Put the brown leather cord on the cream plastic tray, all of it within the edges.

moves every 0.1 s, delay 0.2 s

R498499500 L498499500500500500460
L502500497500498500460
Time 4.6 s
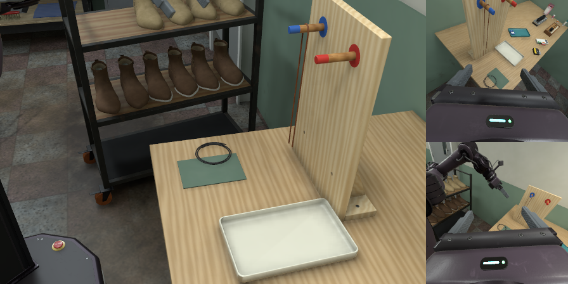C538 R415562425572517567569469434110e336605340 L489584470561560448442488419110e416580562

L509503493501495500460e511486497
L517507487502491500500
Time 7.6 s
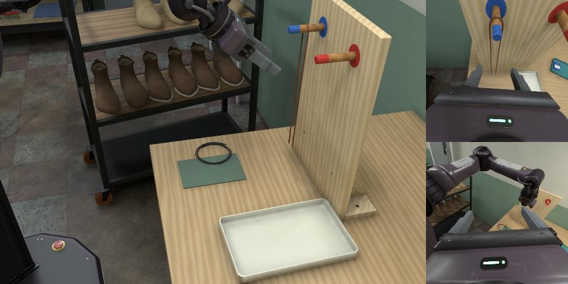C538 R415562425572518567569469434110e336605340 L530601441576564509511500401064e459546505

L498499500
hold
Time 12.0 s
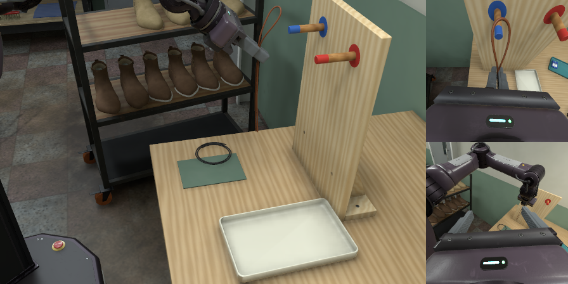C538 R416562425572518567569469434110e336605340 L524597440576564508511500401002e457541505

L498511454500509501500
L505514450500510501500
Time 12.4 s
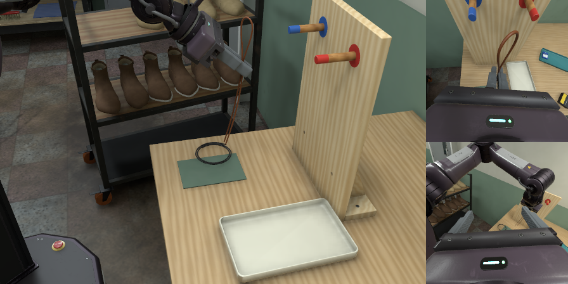C538 R415562425572517567569469434110e336605340 L517599425576565502502500400002e455534493

L506513449499511500500
L506512449499511500500e505520469
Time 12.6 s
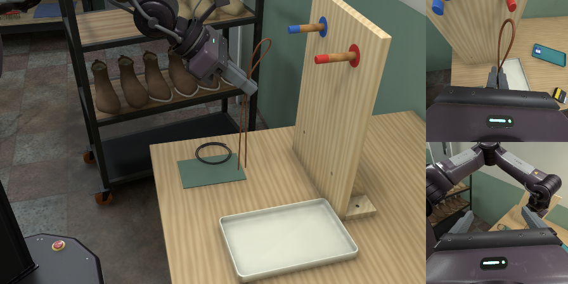C538 R416562425572518567569469434110e336605340 L519603414575566496495501400002e455535486

L506512450500511501500e505524470
L506513454500510501500
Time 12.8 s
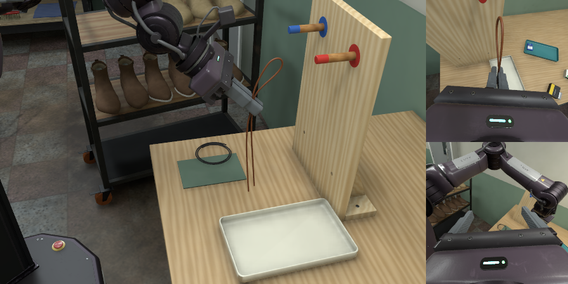C538 R415562425572518567569469434110e336605340 L520606402575566490487500401002e456538479

L506511459499509500500
L504507469499507500500
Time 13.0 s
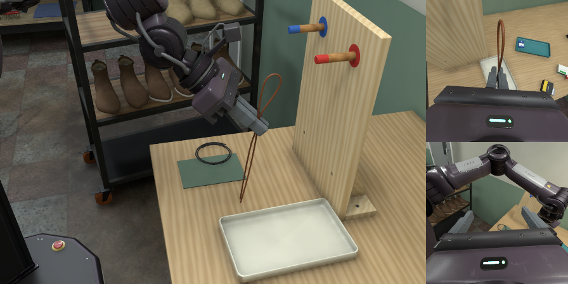C538 R415562425572518567569469434110e336605339 L522609391573567485479501402002e457543472

L502504481499505500500
L500501492
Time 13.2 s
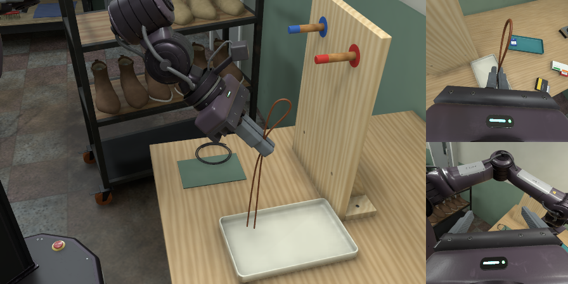C538 R415562424572518567569469434110e336605339 L523612382571567480473500404002e456546466

hold
hold
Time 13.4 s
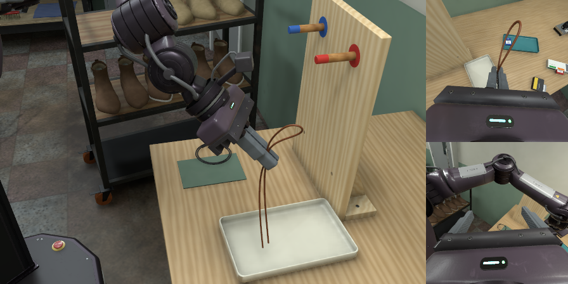C538 R415562424572517567569469434110e336605339 L524613377570567477469500405002e456548463

hold
hold
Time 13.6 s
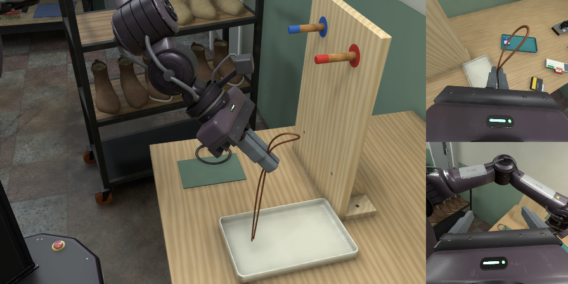C538 R415562425572517567569469434110e336605339 L524613376570567476468500405002e456548463

hold
L500500501
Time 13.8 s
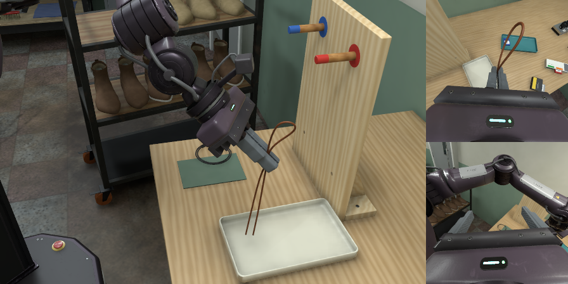C538 R415562425572517567569469434110e336605339 L524613376570567476468500405002e456548463

hold
hold
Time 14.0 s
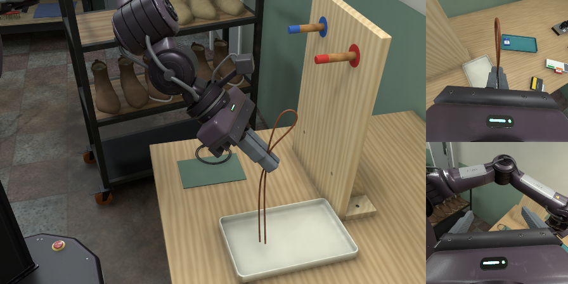C538 R415562425572517567569469434110e336605339 L524613376570567476468500405002e456548463

hold
hold
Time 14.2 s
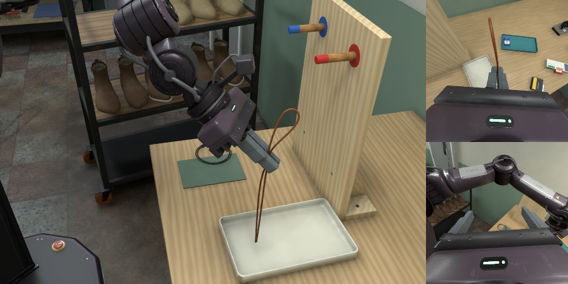C538 R415562425572517567569469434110e336605339 L524614376570567476468500405002e456548463

hold
hold
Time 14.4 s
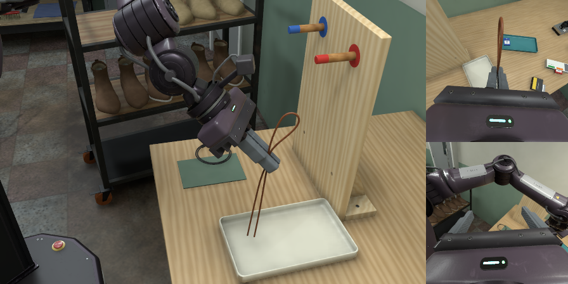C538 R415562425572517567569469434110e336605339 L524614376570567476468500405002e456548463

hold
hold
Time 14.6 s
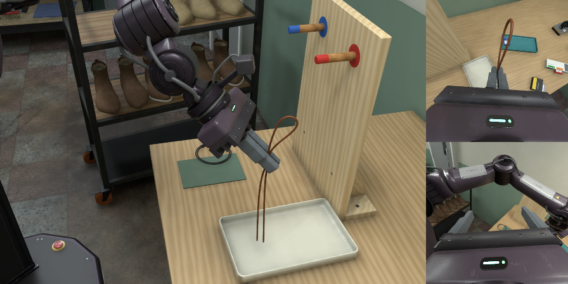C538 R415562425572517567569469434110e336605339 L524614376570567476468500405002e456548463

hold
hold
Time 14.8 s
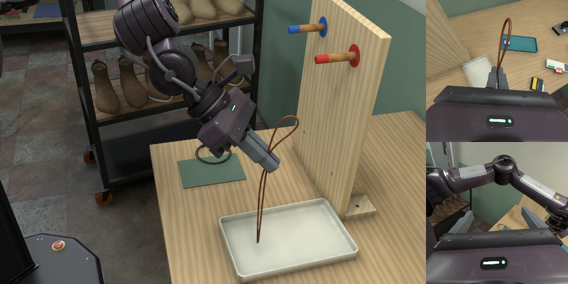C538 R415562425572517567569469434110e336605339 L524614376570567476468500405002e456548463

hold
hold
